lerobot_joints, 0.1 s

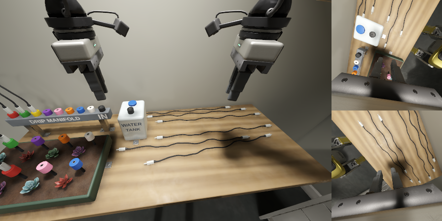R joints 126 44 -99 107 -60 98 -12, 382 -172 283, 0 1 -100, 96 -26 0, 24. L joints 131 43 -106 106 -58 94 -15, 384 168 283, 0 -1 -100, -97 -26 0, 24. Torso joints 415. Base. Head 0 40. Camera 125 0 438, 77 0 -64, 0 -100 0
{"right_j1.pos": 125.9, "right_j2.pos": 44.5, "right_j3.pos": -98.9, "right_j4.pos": 106.6, "right_j5.pos": -60.5, "right_j6.pos": 98.0, "right_j7.pos": -12.3, "right_grip.pos": 22, "left_j1.pos": 131.5, "left_j2.pos": 42.8, "left_j3.pos": -106.1, "left_j4.pos": 106.2, "left_j5.pos": -57.7, "left_j6.pos": 94.1, "left_j7.pos": -14.8, "left_grip.pos": 22, "t1.pos": 415.2, "forward.pos": 0.0, "left.pos": 0.0, "turn_left.pos": 0.0, "pan.pos": 0.1, "tilt.pos": 40.1}

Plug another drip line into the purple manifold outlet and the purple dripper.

{"right_j1.pos": 125.9, "right_j2.pos": 44.3, "right_j3.pos": -98.9, "right_j4.pos": 106.4, "right_j5.pos": -60.5, "right_j6.pos": 98.1, "right_j7.pos": -12.2, "right_grip.pos": 22, "left_j1.pos": 131.5, "left_j2.pos": 42.9, "left_j3.pos": -106.1, "left_j4.pos": 106.3, "left_j5.pos": -57.8, "left_j6.pos": 94.1, "left_j7.pos": -14.8, "left_grip.pos": 22, "t1.pos": 415.3, "forward.pos": 0.0, "left.pos": 0.0, "turn_left.pos": -2.8, "pan.pos": 0.2, "tilt.pos": 40.1}
